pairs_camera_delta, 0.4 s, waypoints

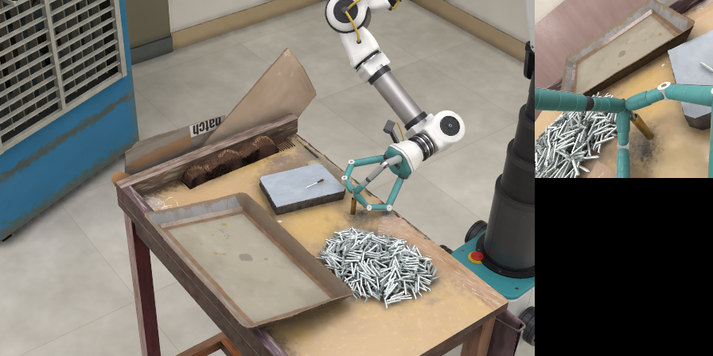R 168 44 1841, -78 52 -35, -14 39 91, 1, tips 0 -5 166, 8 5 167, -6 3 167. Camera 1225, 1 -79 -62

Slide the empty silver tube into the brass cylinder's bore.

position x=-1 y=+1 z=+1 rotation rx=+0.3 ry=+0.3 rz=-0.3 grip=-1 thumb thumb_x=+0 thumb_y=-1 thumb_z=-1 index index_x=-2 index_y=-1 index_z=-2 middle middle_x=+1 middle_y=+0 middle_z=-2
